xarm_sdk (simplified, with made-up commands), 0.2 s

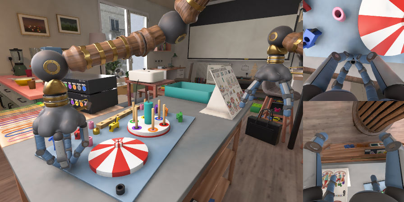R 408 11 130, 0 0 -100, 0 100 0, 195, tips 0 -110 179, 109 0 179, 0 109 179, -109 0 179. L 167 796 36, 0 0 -100, 34 -94 0, 17, tips 0 15 178, 16 1 178, 0 -21 179, -20 1 179. Base. Camera -259 548 346, 96 -3 -28, -3 -100 0
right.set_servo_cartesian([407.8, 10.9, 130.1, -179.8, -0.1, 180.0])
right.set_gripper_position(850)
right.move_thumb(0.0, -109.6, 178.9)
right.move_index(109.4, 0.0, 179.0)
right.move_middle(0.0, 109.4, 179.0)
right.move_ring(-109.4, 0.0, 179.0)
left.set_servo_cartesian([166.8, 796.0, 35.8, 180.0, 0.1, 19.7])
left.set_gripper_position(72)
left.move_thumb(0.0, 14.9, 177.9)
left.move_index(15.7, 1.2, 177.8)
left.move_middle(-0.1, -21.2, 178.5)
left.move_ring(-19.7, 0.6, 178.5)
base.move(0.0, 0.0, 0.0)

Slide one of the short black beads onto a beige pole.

right.set_servo_cartesian([407.5, 10.8, 130.2, -179.8, -0.1, 180.0])
left.set_servo_cartesian([171.5, 790.2, 74.7, 179.9, -0.1, 19.7])
left.set_gripper_position(7)
left.move_thumb(0.0, 7.0, 173.6)
left.move_index(2.6, -1.8, 170.8)
left.move_middle(0.1, -4.9, 170.2)
left.move_ring(-5.0, -1.4, 170.6)
